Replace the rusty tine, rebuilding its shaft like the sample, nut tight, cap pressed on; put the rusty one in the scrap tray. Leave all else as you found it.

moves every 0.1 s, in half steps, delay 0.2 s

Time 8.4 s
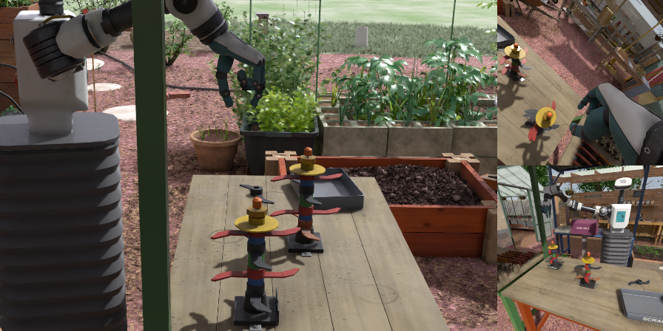C518 R496578595500600500598500520019t515523624i515571625m506543575r491540566l478539559e405557613

B503530487
B502518493
hold
hold
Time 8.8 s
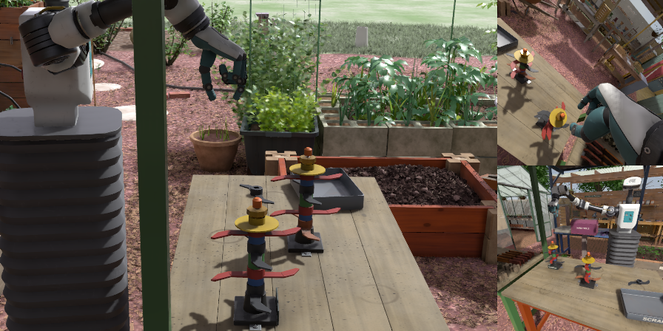C518 R488578606500600500599500515019t515523624i515571625m506543575r491540566l478539559e397556631

hold
hold
hold
hold
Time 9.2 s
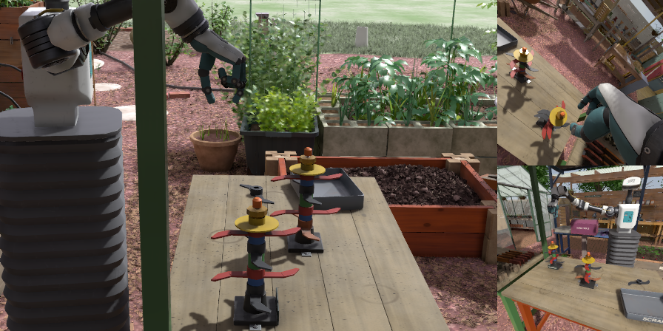C518 R489579604500600501599500515019t515523624i515571625m506543575r491540566l478539559e397556632

hold
hold
hold
hold
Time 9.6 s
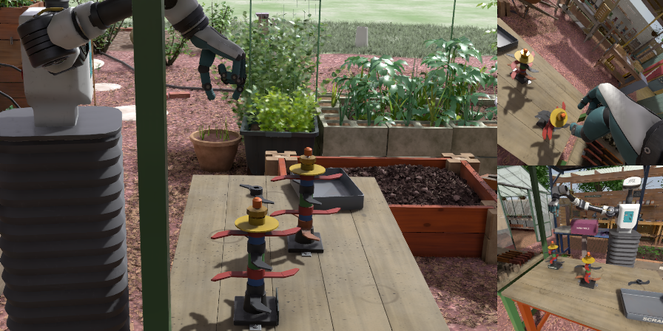C518 R488578606500600500599500515019t515523624i515571625m506543575r491540566l478539559e396556632

hold
hold
R500504511501502501500
R507520518503504503500
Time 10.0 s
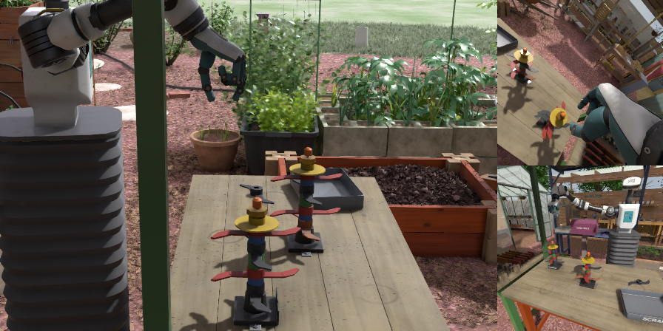C518 R488578605500600500599500515019t515523624i515571625m506543575r491540566l478539559e396556632

R514542528504506507500
R522560540507508510500
R530574554508510511500
R535582570511512511500e530564499
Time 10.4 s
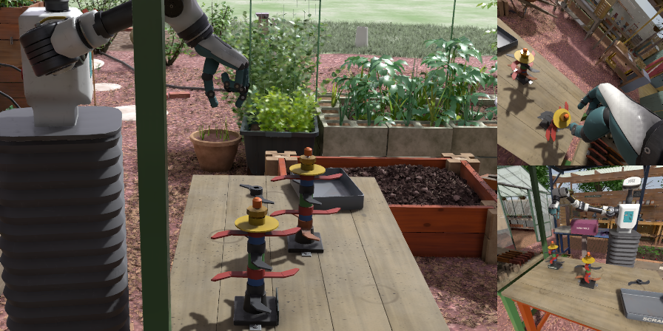C518 R490583609497600503599503512019t515523624i515571625m506543575r491540566l478539559e398560632

R540584584510516510500e530580502
R541580597511518509500e534592506
R543576609513518504500e537596515
R544564617513520499500
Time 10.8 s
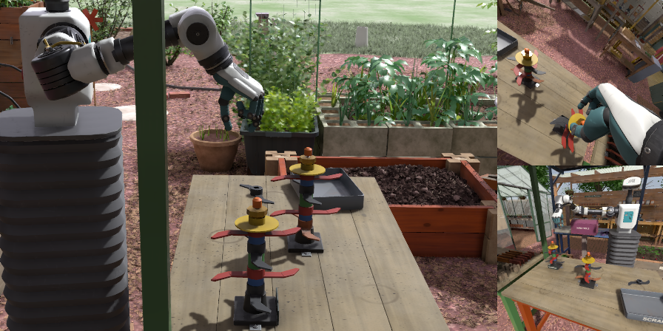C518 R498600622490599510599510503019t515523624i515571625m506543575r491540566l478539559e403572631

R542554624513522496500
R539536624514522492500
R534520621517520489500
R527508611517518489500
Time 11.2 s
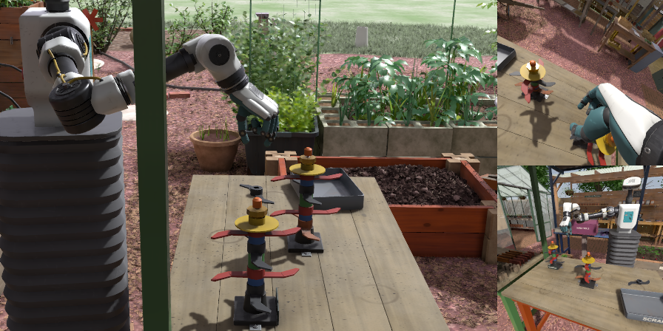C518 R507612645493598520599509491019t515523624i515571625m506543575r491540566l478539559e409590635

R520500598517518489500
R516494582516516487500
R509490561513512490500
R505490542510508493500
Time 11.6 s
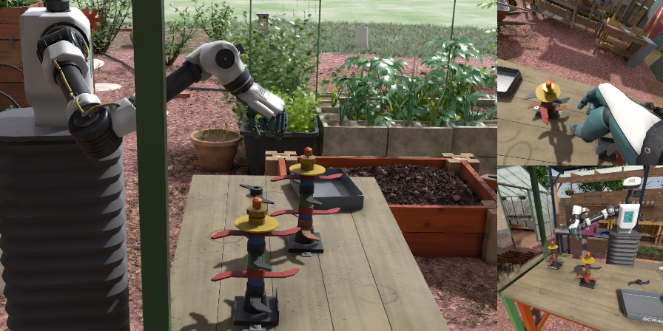C518 R513614666504595531598503479019t515523624i515571625m506543575r491540566l478539559e417607643

R501492524
hold
hold
hold
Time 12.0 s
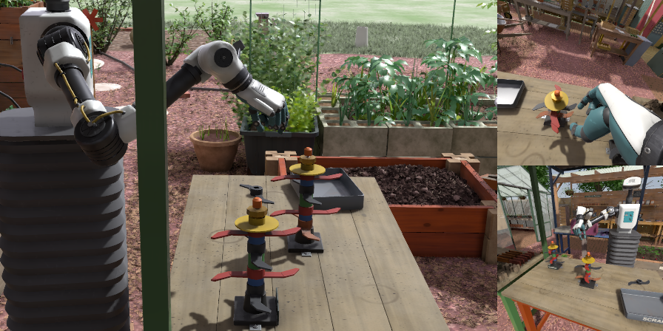C518 R514613673509593536596500474019t515523624i515571625m506543575r491540566l478539559e419612647

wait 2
R499494504
hold
R498494507
R499496504
hold
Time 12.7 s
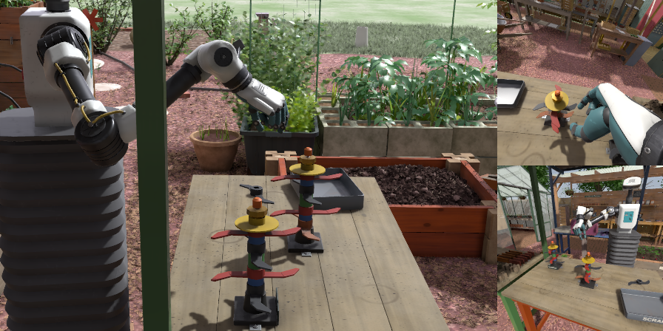C518 R514613674509593536597501474019t515523624i515571625m506543575r491540566l478539559e419612647

hold
R511500514494504500500
R525502526489508503500
R539504543483510505500
R545504551480512508500
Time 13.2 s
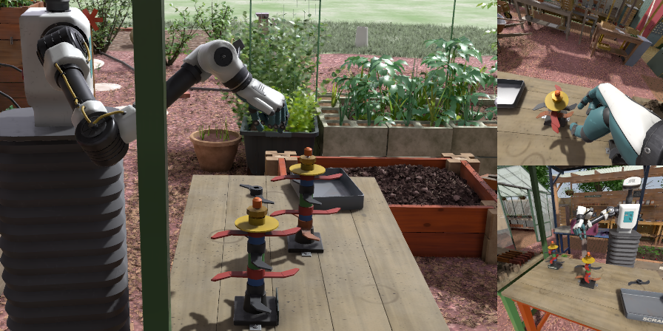C518 R514613674510593535596500473019t515523624i515571625m506543575r491540566l478539559e420614649

R550506560477516508500
R557508564474518511500
R557508567472518511500
R556506566472518511500
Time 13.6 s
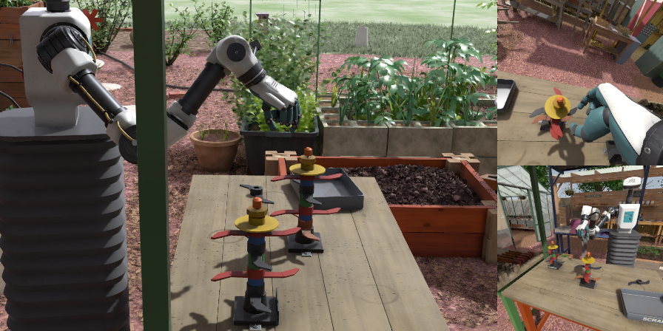C518 R523614682508597524594501465019t515523624i515571625m506543575r491540566l478539559e440625678

R547506557474516508500
R536508543479512507500
R524510524484508504500
R513512507
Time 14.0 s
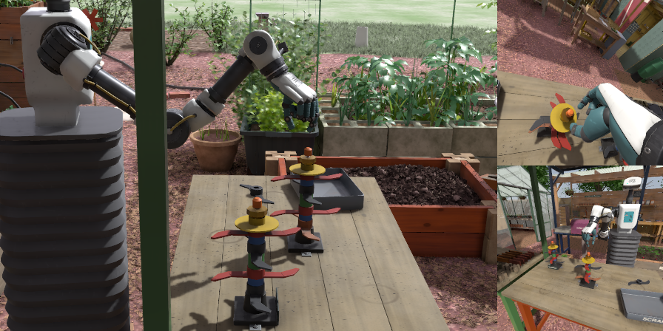C518 R534617693502600507589501455019t515523624i515571625m506543575r491540566l478539559e452621707

R504510499497502500500
R497506497
hold
hold
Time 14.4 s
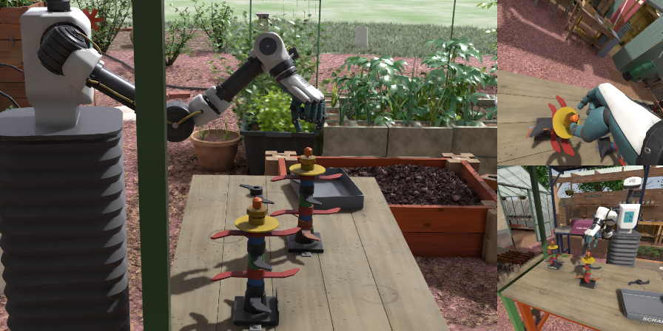C518 R538619695500600500587500452019t515523624i515571625m506543575r491540566l478539559e454620713

hold
hold
hold
hold
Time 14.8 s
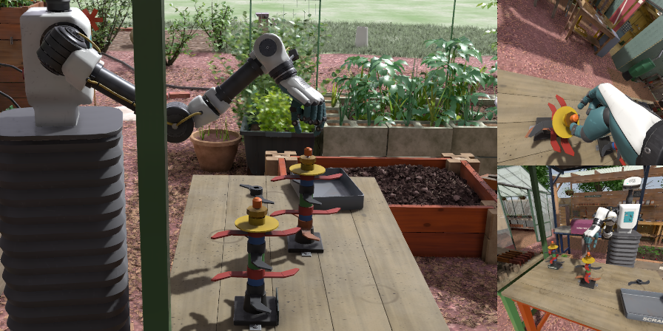C518 R538620695500600500587500451019t515523624i515571625m506543575r491540566l478539559e453620713

hold
R497510489t500502500i500497500
R497526477t501511498i501489498m500500498r500500498l501501499
R497536475t500504499i500496499m500500499r499500500l501500500
R497534483t500499501i500502501m500501500
R497532491i499506501m500500501r500500501l500500501
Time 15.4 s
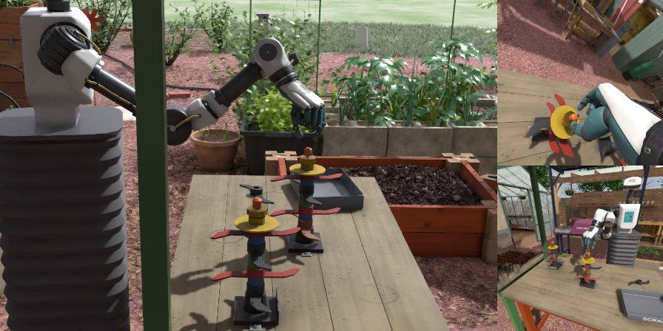C518 R538623692500600500587500451011t516528623i516564624m506543573r490540565l479539559e452621711

R497528500t500501501i500498501m500500501
R497518503t500505500i500495500
R497506503t500506500
Rt500505500i500494500
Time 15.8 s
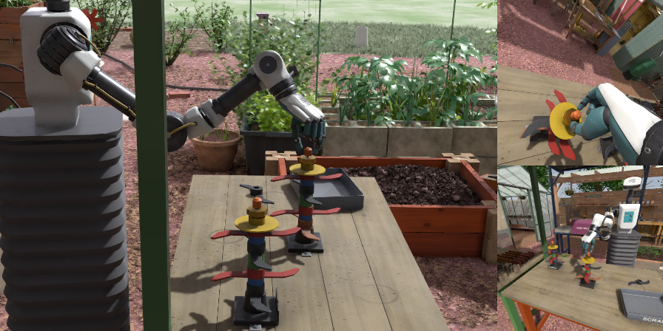C518 R538630690500600500587500451013t515527624i516567626m506543574r490540566l479539560e450625709

Rt500504500i500499500
Rt500504500
Rt499501500i500496499
R497498503t501511496i502484495m500500498r500500499l500500499
Rt502522491i504474490m500500497r500500497l500500497
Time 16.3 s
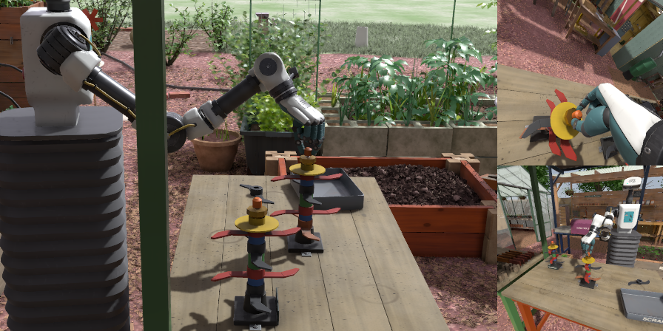C518 R538631690500600500587500451006t516532625i516564626m506543574r490540566l479539560e449625709

Rt503529487i506468485m500500497l501500497
Rm500500497r500500497
Ri506470486m500500497r500500497l501501498
R497492503m500500497l500500498
R497488503m500500497r500500497l500500498
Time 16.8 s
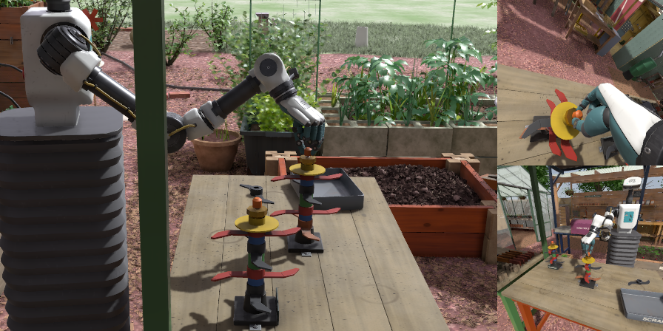C518 R538631690500600500587500451003t515534624i516560625m506544571r490540563l479539557e449626709

R497482503m500500497r500500497l500500498
R497478503
R497476503m500500497r500501497l500501498
R496472501
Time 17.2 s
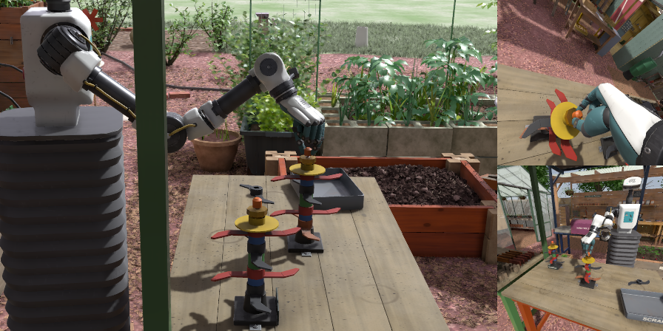C518 R538631690500600500587500451003t515534624i515561626m506544567r491540560l479540554e449625709

R494484503
Rm500501498r499501499l500501499
hold
hold
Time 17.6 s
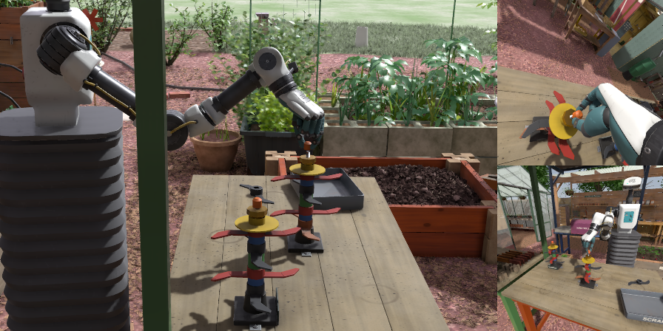C518 R538627690501600500587499451003t515534624i515560625m506544565r491541557l479541552e451624709

Rt504528487r500502499
Rt503525489i505473488
R496490501t502521492i504477491
R496484501t502517494i503481493
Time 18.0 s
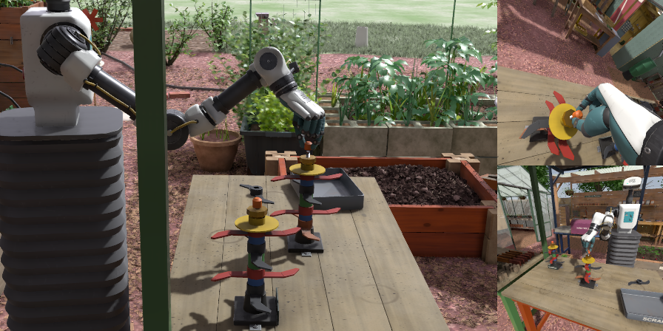C518 R538627690500600500587500451004t515534624i515560625m506545563r490542556l478541551e451624709

R499484501t502515495i503483494
Rt502513496i503485495
Rt501512496i502486495
Rt501511497i502487496
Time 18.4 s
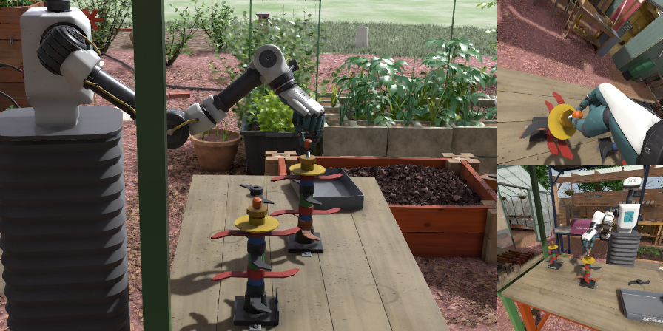C518 R538626690500600500587500451004t516534624i515561626m506545563r490543556l478541551e451623709

Ri502488496
R489494494500498500500t501510497i502489496
R475490477500492500500i501489497
R460500456500486500500i501490497
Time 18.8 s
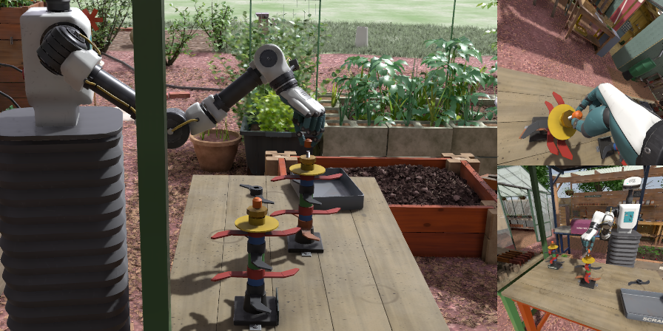C518 R538626690500600500587500451005t516533624i516560626m506545563r490543556l478541551e451623709

R447518437500480500500
R447548437500480500500
R457574450500482500500
R469596469501488499500
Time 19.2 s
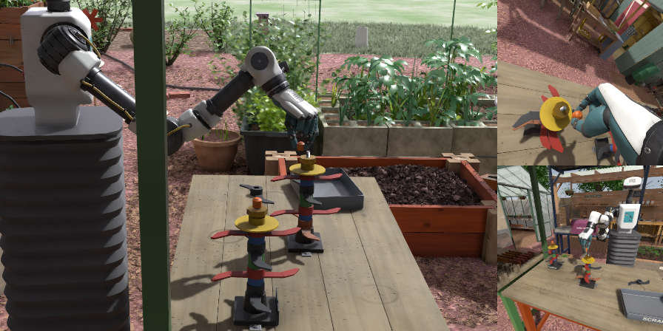C518 R532627683500600500591500459005t516533624i516561626m506545563r490543556l478541551e447627699

R476606478500490500500
R480608483500492500500
R480608483500494500500
R479610479500494500500
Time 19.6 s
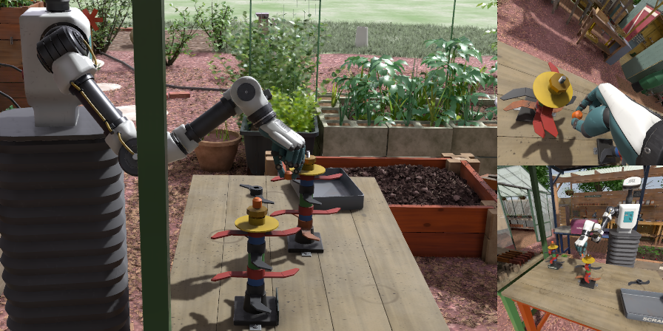C518 R525644674500600500595500468005t516533624i516561626m506545563r490543556l478541551e433637686

R479608479500492500500
R480604480
R485600484500494497500
R489588491
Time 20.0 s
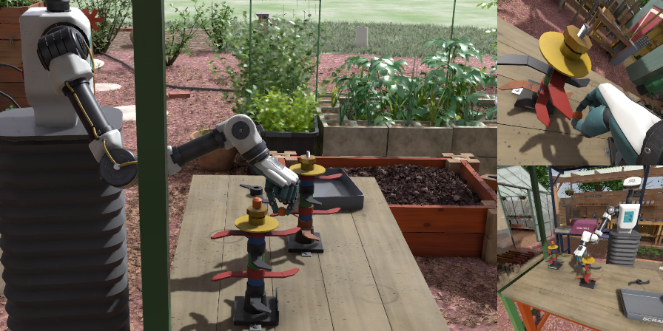C518 R521666670500600500596500472005t516533624i516561626m506545563r490543556l478541551e421642681

R492574497
R496550501500500500500
R500532503
R501516501
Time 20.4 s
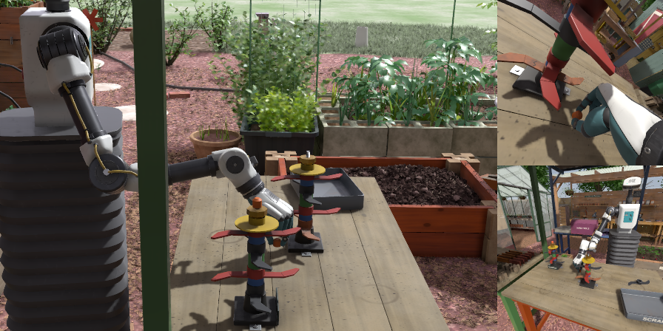C518 R519685668501600500597499475005t516533624i516561626m506545563r490543556l478541551e416645682

hold
R499498501
hold
hold
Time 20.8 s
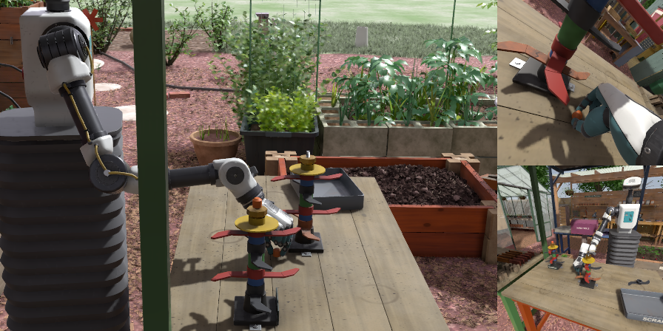C518 R519690668500600500597500475005t516533624i516561626m506545563r490543556l478541551e416646683

R499498501
R499502501
R499506501
R499506501
R499506501
R499506501
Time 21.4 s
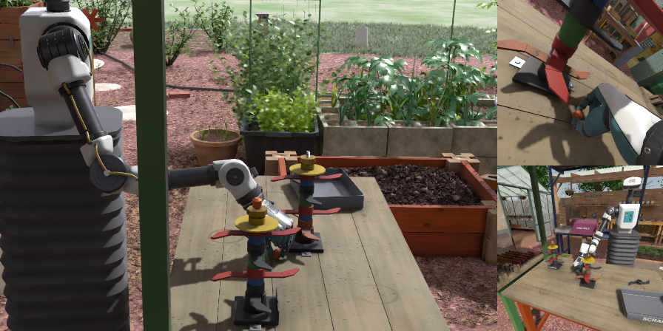C518 R519691668501600500597500475005t516533624i516561626m506545563r490543556l478541551e416646683

R497508503
R497496503
hold
hold
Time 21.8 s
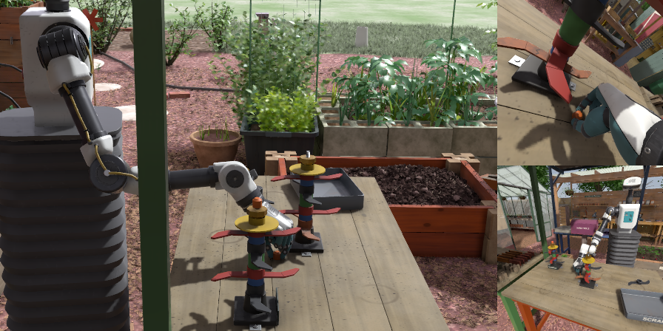C518 R520692668501600500597499475005t516532624i516560625m506545563r490543556l478541551e416646684

hold
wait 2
R497496503500502500500t500505499i501495499
R497498503500504500500t500501500i500499500
Rt500498500i500502500
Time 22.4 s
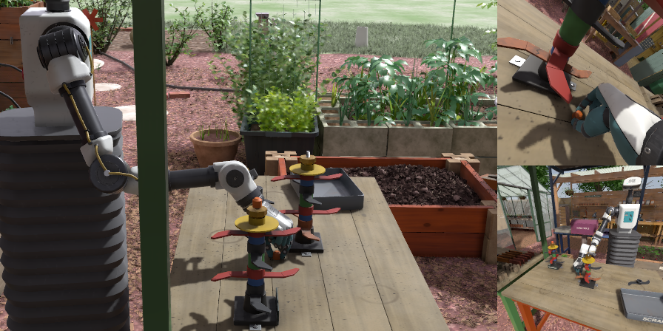C518 R519692668501600500597500475005t516532624i516560626m506545563r490543556l478541551e416646684

R499498501t500496500i499504500
Rt500491500i499510500m500500502r500499502l500500502
Rt500490500i499511500m500498504r500498504
Rt500495500i500511499m500499507r500496505l501498505
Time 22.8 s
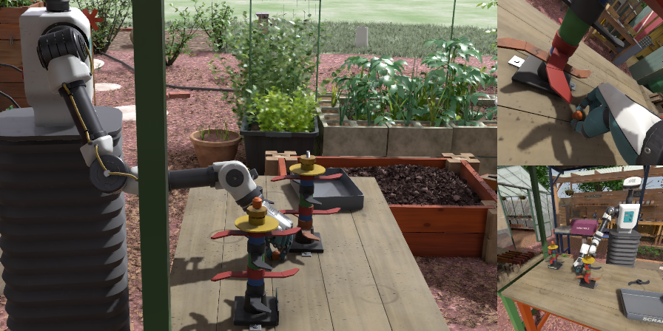C518 R519692668501600500596500473009t516530624i516562626m506545563r490543556l478541551e416646684

R499496501t499500500i500506499m500500506r500499505l500499503
R499480501500502500500t499491500i500513499m500500506r500500504l501498505
R497460500500504500500t500489500i500508501m500500504r500501503
R489432494499512499500t500492500i500504501m500500503r500500502
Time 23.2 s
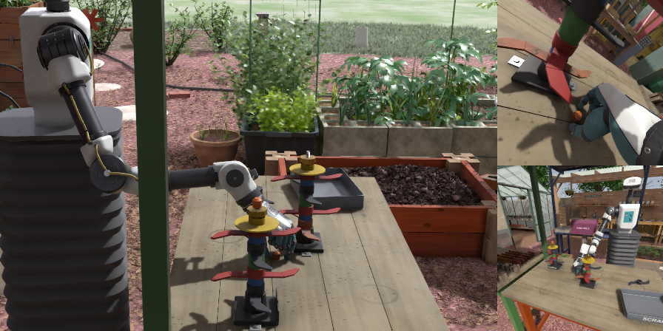C518 R519692668500600500596500473022t515522624i515574625m507544569r490540561l478540556e416646684

R479412487500522500500r500500502l500500501
R473396481499532501500l500500501
R472392480499538501500
R479392490500538500500r500500501
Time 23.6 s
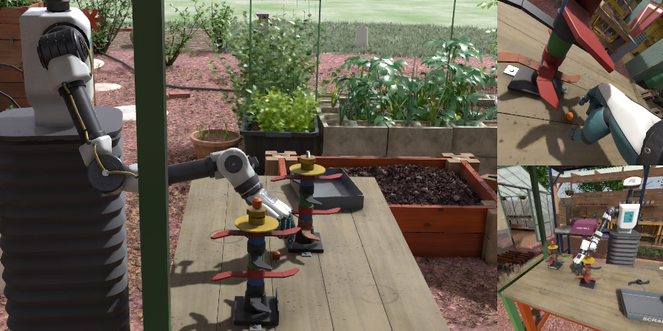C518 R518681667501600500594499466035t515513625i515581626m506544574r490541565l479539559e415645681

R490394501500538500500
R508396520500536500500
R528402540500536503500
R546412559500532503500
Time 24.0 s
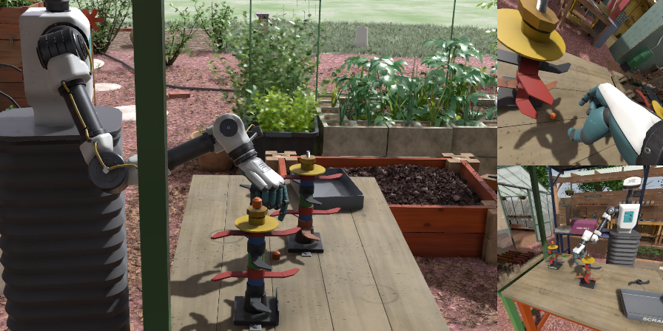C518 R514661664501600500583499444034t515513625i515581626m506544574r490541566l479539560e418643679

R556422571499526501500
R558432574499524501500
R560432576500522500500
R558434574500522500500
